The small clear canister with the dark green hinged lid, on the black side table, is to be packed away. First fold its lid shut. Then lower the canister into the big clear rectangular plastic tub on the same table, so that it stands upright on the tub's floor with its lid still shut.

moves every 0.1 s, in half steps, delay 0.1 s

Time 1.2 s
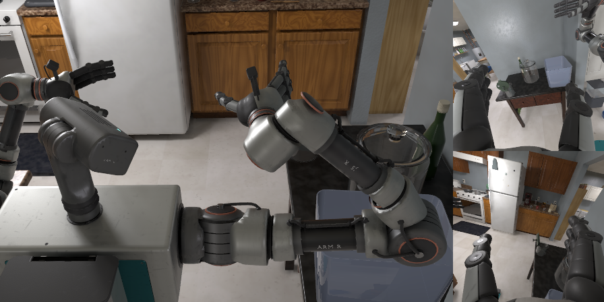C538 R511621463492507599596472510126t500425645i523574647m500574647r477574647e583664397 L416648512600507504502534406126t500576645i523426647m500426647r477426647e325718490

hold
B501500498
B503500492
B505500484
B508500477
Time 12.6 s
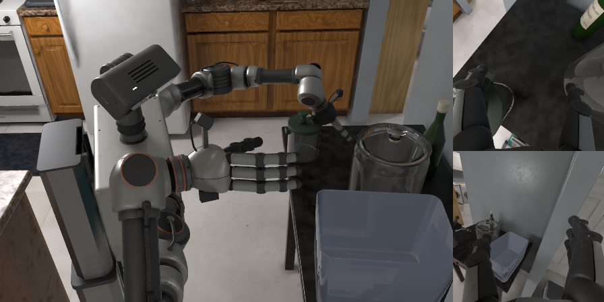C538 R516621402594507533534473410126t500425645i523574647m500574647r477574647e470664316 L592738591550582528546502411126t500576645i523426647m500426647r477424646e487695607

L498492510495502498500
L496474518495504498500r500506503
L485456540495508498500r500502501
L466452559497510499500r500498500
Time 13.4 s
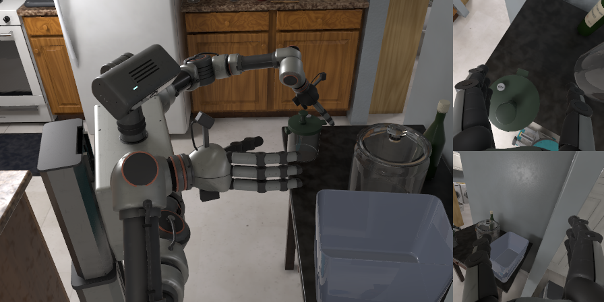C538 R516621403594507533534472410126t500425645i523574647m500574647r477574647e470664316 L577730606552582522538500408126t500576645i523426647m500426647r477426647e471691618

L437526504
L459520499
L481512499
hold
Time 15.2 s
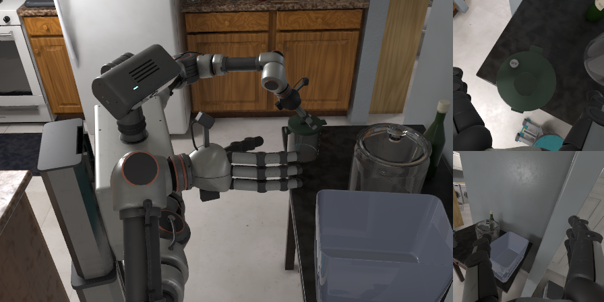C538 R516621403594507533534472410126t500425645i523574647m500574647r477574647e470664316 L565736607552583521537500407126t500602626i523399629m500399629r477398629e456692624

L512544505t500488509i500513508m500513508r500513508
L514548506t500489508i500512508m500512508r500512508
L512542505t500491507i500512508m500512508r500512508
L506532503t500491506i500511507m500511507r500511507
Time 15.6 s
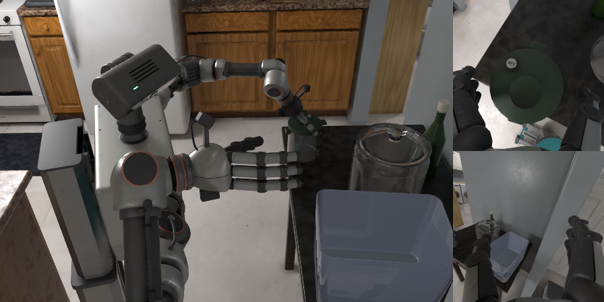C538 R516621403594507533534472410126t500425645i523574647m500574647r477574647e470664316 L567744608552583521537500407126t500589636i523413638m500413638r477412638e458695622

L504516503t500491506i500511506m500511506r500511506
Lt500489506i500511504m500511504r500511504
Lt500490504i500510502m500499499r500510502
Lt500499500i500503501r500503501
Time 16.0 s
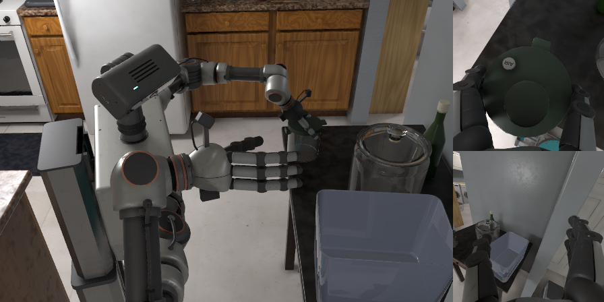C538 R516621403594507533534472410126t500425645i523574647m500574647r477574647e470664316 L568749609552583521537500407126t500580642i523426646m500424645r477425645e459697622

Lt500505498i500505501m500496499r500505501
Lt500500501i500504501m500511504
Lt500488505i500510503m500516506r500510503
L501500497500502500500t500475508i500513503m500520506r500513503
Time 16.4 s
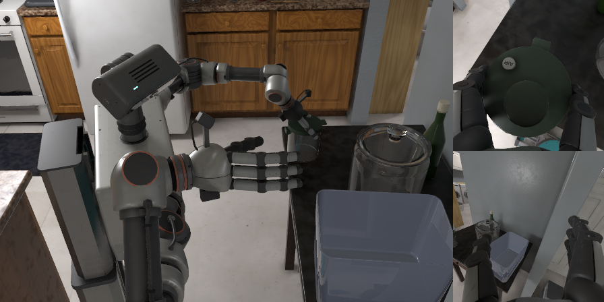C538 R516621403594507533534472410126t500425645i523574647m500574647r477574647e470664316 L568749609552583521538500407126t500581642i523431646m500422644r477431646e459697622

Lt500474507i500514503m500515504r500514503
Lt500472507i500518502m500519503r500517502
Lt500475507i500519502
Lm500519504
Li500519503m500517504r500517503
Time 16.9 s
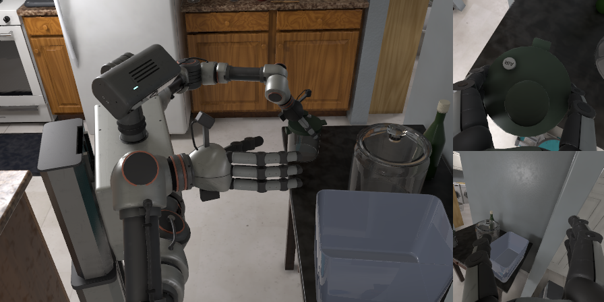C538 R516621403594507533534472410126t500425645i523574647m500574647r477574647e470664316 L568748609552583520537500407126t500574645i523434646m500429645r477435647e459697622

hold
L501498497
L501484488500504500500
L500468475500510500500
L502448452502516499500
L501436429502518499500
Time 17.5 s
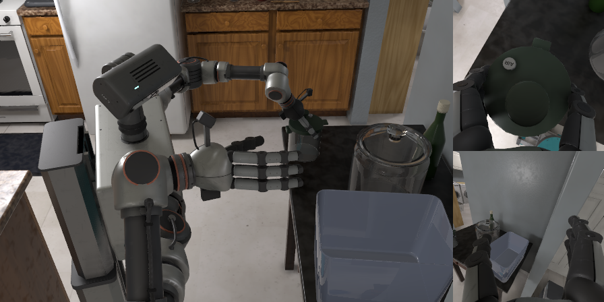C538 R517621403594507533534472410126t500425645i523574647m500574647r477574647e470664316 L569745605553583518532500405126t500574645i523434646m500429645r477435647e459696622

L499436417500518500500
L500438414498520501500
L500440414498520501500
L500438414500520500500e535480488
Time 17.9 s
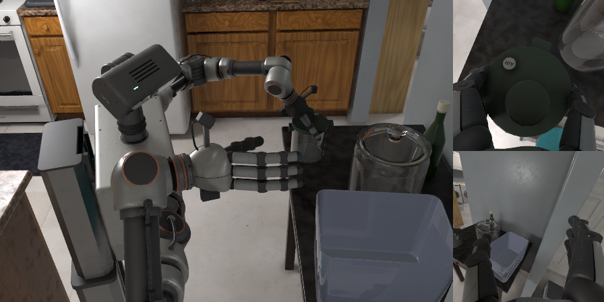C538 R516621403594507533534472410126t500425645i523574647m500574647r477574647e470664316 L569732586555583510517500402126t500574645i523434646m500429645r477435647e464693621

L500436414500520500500e538478487
L500434414500520500500e543482482
L499434417500520500500e543478482
L500434419500518500500t500476507i500520503
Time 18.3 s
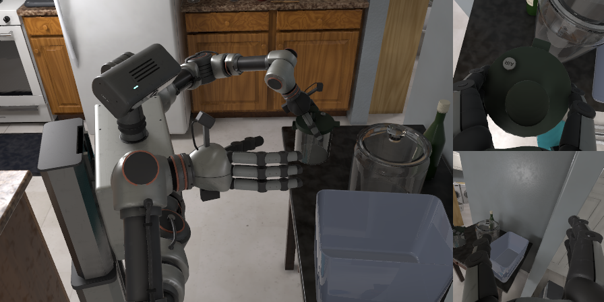C538 R516621403594507533534472410126t500425645i523574647m500574647r477574647e470664316 L569718567556583501502500400126t500574645i523434646m500429645r477435647e472689618

L502434418498520501500
L503432417498520501500
L504434418500520500500
L506434418500520500500
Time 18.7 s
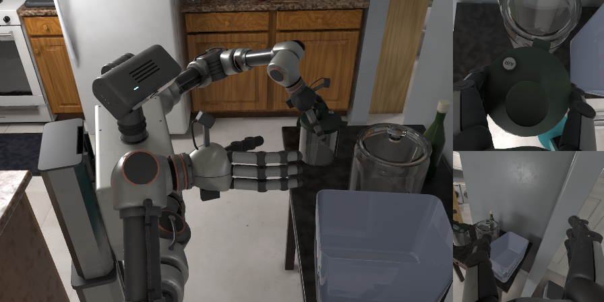C538 R516621403594507533534472410126t500425645i523574647m500574647r477574647e470664316 L570704549555583493487500401126t500575644i523434646m500430645r477435647e483684612

L508436417500520500500
L511438415500522500500
L515442413500522500500
L518446411499520498500t500477507m500516504
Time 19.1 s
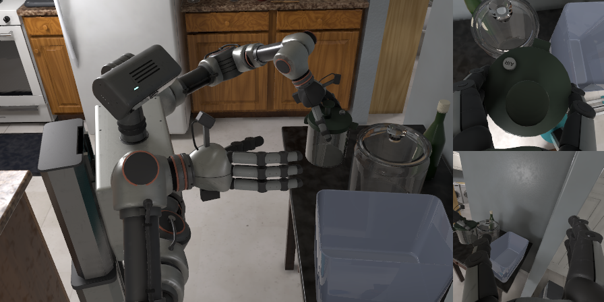C538 R516621403594507533534472410126t500425645i523574647m500574647r477574647e470664316 L572691530553583484471500404126t500575644i523434646m500430645r477435647e495677602

L520454410499520498500
L524460408500520500500
L527466406500518500500
L529472405499518498500
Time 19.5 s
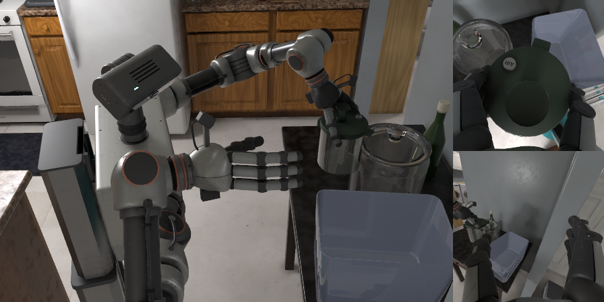C538 R516621403594507533534472410126t500425645i523574647m500574647r477574647e470664316 L578682509550583476457500410126t500575644i523434646m500430645r477435647e507671588

L534478405499516498500
L535486404499516498500
L535492404499514498500
L536496406499512498500
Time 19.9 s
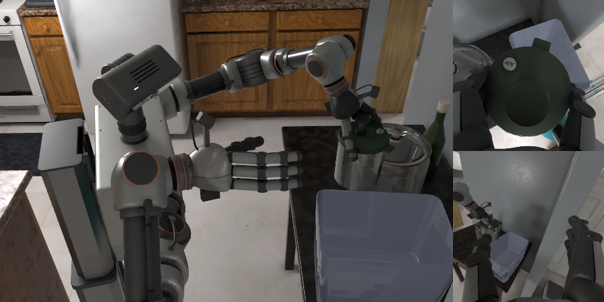C538 R516621403594507533534472410126t500425645i523574647m500574647r477574647e470664316 L586678488546583469445500416126t500575644i523434646m500430645r477435647e516667570

L538500405499512498500
L536504406499510498500
L535504411499508498500
L531504422501508497500
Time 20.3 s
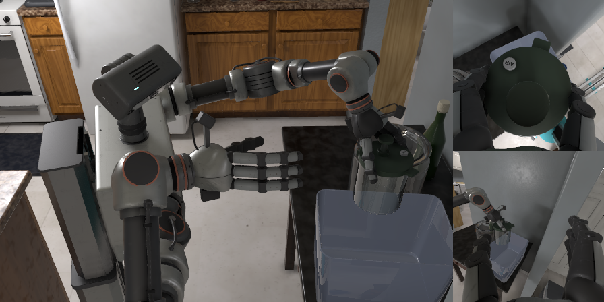C538 R516621403594507533534473410126t500425645i523574647m500574647r477574647e469664316 L594680466543583465438499421126t500575644i523434646m500430645r477435647e522664549

L523504440t500478507i500521504m500515504r500517503
L513502461499502498500
L505498484
hold
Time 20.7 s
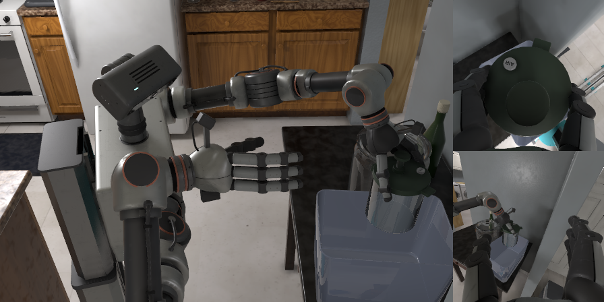C538 R516621403594507533534473410126t500425645i523574647m500574647r477574647e470664316 L599681454542583464435500424126t500576644i523434647m500430645r477436647e522663533

L500496504
hold
L498498501
L496514502
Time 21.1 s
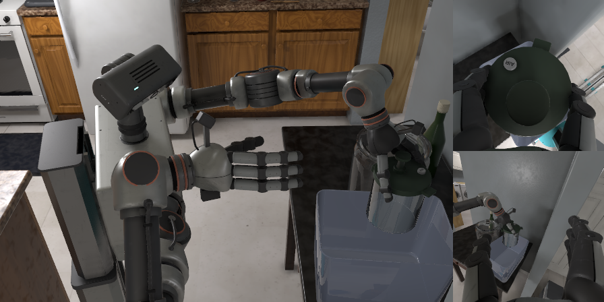C538 R516621403594507533534472410126t500425645i523574647m500574647r477574647e470664316 L599681454543583464435500424126t500576644i523434647m500430645r477436647e522663533

L495532503
L496554505
L496572505
L496586505
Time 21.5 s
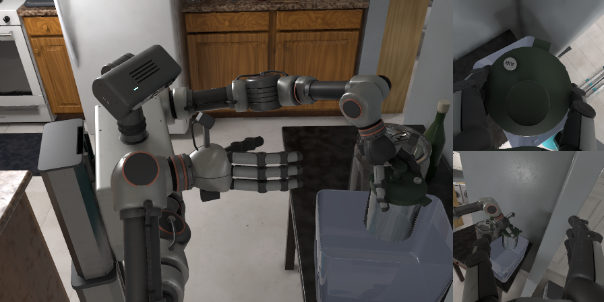C538 R516621403594507533534473410126t500425645i523574647m500574647r477574647e470664316 L598691455543583464436500423126t500576644i523435647m500430645r477436647e523668536

L495590503
L494592501e499560516
L496590502e498560510
L498590501
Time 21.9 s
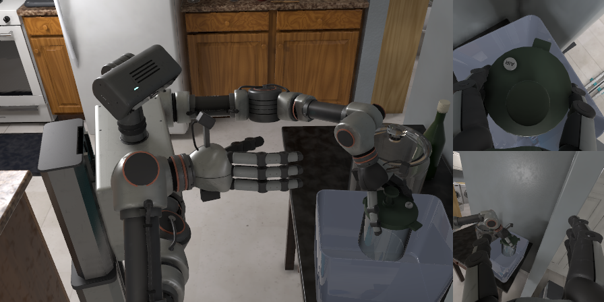C538 R516621403594507533534473410126t500425645i523574647m500574647r477574647e470664316 L598712455543583464436500424126t500576644i523435647m500430645r477436647e524680540

L498590501
L496590500t500478507m500513503
L496584502
L498570501
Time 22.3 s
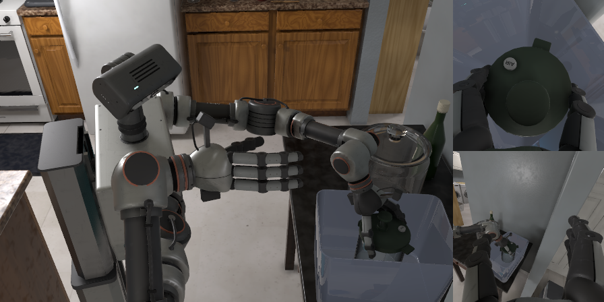C538 R516621403594507533534473410126t500425645i523574647m500574647r477574647e470664316 L598734455543583464435500424126t500576644i523435647m500430645r477436647e523692541

L498556501
L497538499
L498522501
L496516502
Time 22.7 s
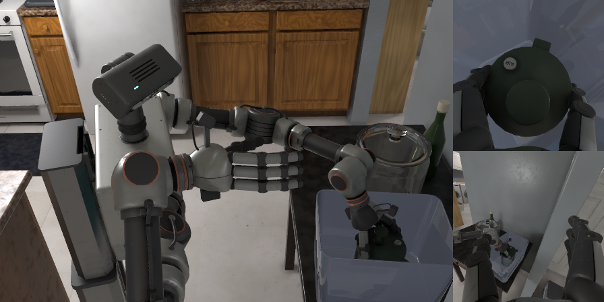C538 R516621403594507533534473410126t500425645i523574647m500574647r477574647e470664316 L598746455543583464436500424126t500576644i523435647m500430645r477436647e521700541

L498512501
L498504501
L498504501
hold
hold
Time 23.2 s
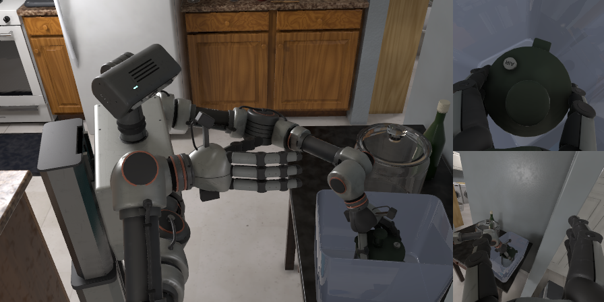C538 R516621403594507533534473410126t500425645i523574647m500574647r477574647e470664316 L598748455543583464436500424126t500576644i523434647m500430645r477436647e521701541

L500506500t500484506i500516503m500510503r500513503
L500504500t500495502i500505501m500503501r500504501
Lt500501500i500499500m500499500r500499500
Li500499500m500499500r500499500
Lt500501500i500498500m500499500r500498500
Li500498501m500499501r500498501
Lt500503498i500494500m500494500r500498501
L497500499t500509494i500486495m500488496r500485495
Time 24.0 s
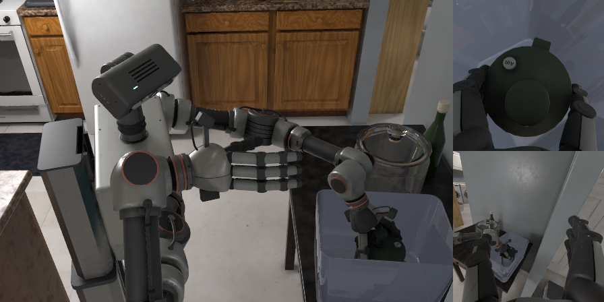C538 R516621403594507533534472410126t500425645i523574647m500574647r477574647e470664316 L598748455543583464436500424126t500581642i523430647m500426645r477431647e521701541

L498484501t500513490i500483492m500485492r500479490
L500462500t500510493i500488493
L500444500t500503498i500494496m500496497r500492495
L500430500t500498501m500501500r500500499
